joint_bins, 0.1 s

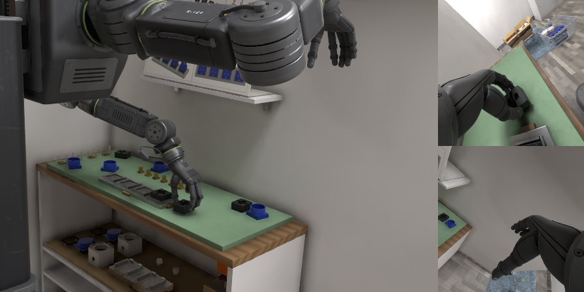R joints -60 81 87 125 85 -81 26, 400 -405 455, 0 0 -100, 100 0 0, 81, tips 13 -10 103, 18 89 104, 3 90 105, -11 90 102, -24 88 86. L joints 43 26 -85 91 57 -40 -16, 396 -32 41, 0 0 -100, -18 98 0, 35, tips 13 -15 104, 20 -63 105, 6 -63 105, -8 -33 51, -18 -33 46. Torso joints 919. Base. Camera -501 -945 550, 72 64 -26, 68 -73 6

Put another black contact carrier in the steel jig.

128 128 128 128 128 128 128 255 128 128 128 128 128 128 128 128 128 128 128 128 128 128 128 125 133 132 136 119 127 140 64 128 128 128 128 128 128 128 128 128 127 128 127 128 128 127 128 128 128 128
